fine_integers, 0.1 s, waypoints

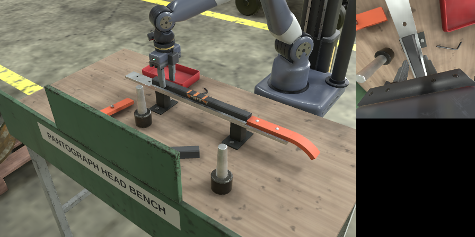R 507 -251 119, -1 -1 -100, -100 -2 1, 40. Base. Camera 1292 498 744, -60 -54 -59, -64 76 -5
50680,-25089,11942,22322,-21932,-70,4033,0,0,0

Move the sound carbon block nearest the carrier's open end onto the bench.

50638,-24792,10954,22369,-21915,-100,4033,-8,-23,2
